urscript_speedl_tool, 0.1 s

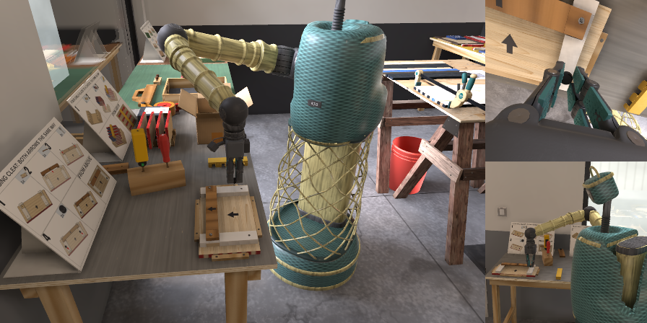R -24 612 943, 0 100 0, -10 0 99, 17. Base. Camera 695, 0 51 86, 100 0 0

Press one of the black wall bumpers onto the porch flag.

speedl(in_tool([-0.068, -0.009, 0.045, 0.00, 0.00, 0.00]), a=5)
rq_move(255)
set_base([0.000, 0.000, 0.00])
